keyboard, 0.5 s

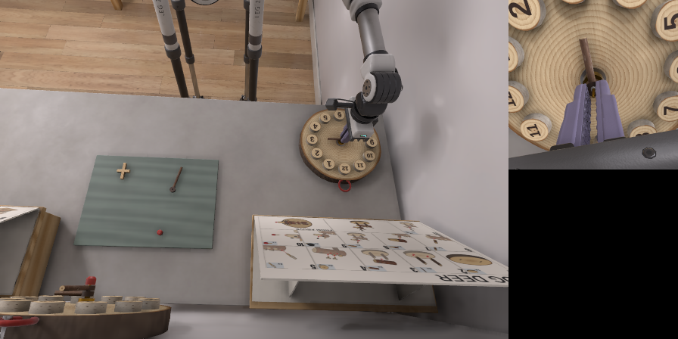R 307 712 406, -1 100 1, -1 -1 100, 8. Base. Camera 1558, 5 92 38, 100 -5 0

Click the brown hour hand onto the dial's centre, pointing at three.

> z15
